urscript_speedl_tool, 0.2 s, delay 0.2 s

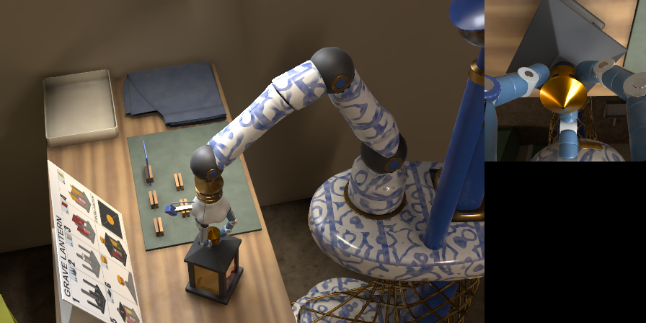R -82 1370 1060, 0 100 1, 32 -1 95, 32, tips 0 -25 147, 22 7 146, -19 15 146. Base. Camera 2384, -1 73 69, 100 1 0

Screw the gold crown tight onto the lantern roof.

speedl(in_tool([-0.021, 0.004, -0.139, 0.04, 0.03, 0.00]), a=5)
rq_move(172)
set_thumb([0.000, -0.043, 0.001])
set_index([0.038, 0.030, 0.001])
set_middle([-0.033, 0.016, 0.000])
set_base([0.000, 0.000, 0.00])
